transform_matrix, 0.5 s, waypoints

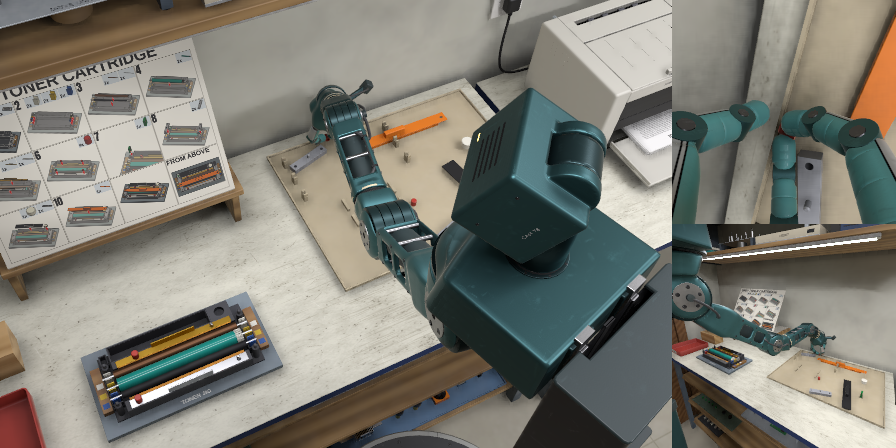R 692 -318 31, 31 -19 -93, -78 51 -36, 14, tips 0 -21 152, 6 4 150, -15 9 152. Base. Camera -147 478 1252, 42 -42 -80, -68 -73 3
matrix: -0.545 -0.781 0.305 0.692 -0.839 0.509 -0.193 -0.318 -0.005 -0.361 -0.932 0.031; gripper: 0.014; thumb: 0.000 -0.021 0.152; index: 0.006 0.004 0.150; middle: -0.015 0.009 0.152
base: 0.000 0.000 0.000

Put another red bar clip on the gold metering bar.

matrix: -0.547 -0.780 0.306 0.690 -0.837 0.512 -0.191 -0.318 -0.007 -0.361 -0.933 0.039; gripper: 0.010; thumb: 0.000 -0.022 0.152; index: 0.004 0.003 0.149; middle: -0.012 0.007 0.151
